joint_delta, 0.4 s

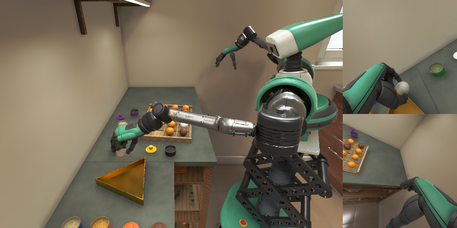R joints 122 70 -73 129 -92 95 -122, 420 -209 251, 0 0 -100, 100 0 0, 96, tips 15 -12 123, 21 106 124, 4 106 125, -13 107 122, -28 104 102. L joints 41 101 -37 100 52 -46 63, 523 608 102, 24 18 -95, -75 -58 -30, 19, tips 15 -23 124, 16 -71 125, 6 -44 68, -10 -41 61, -21 -40 55. Torso joints 204. Camera 69 963 544, 48 -74 -47, -84 -54 -1

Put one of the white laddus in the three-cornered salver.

R500501500500500500499500 L486509449399517628458485t500497500i500503499m500500500r500500500l500500500
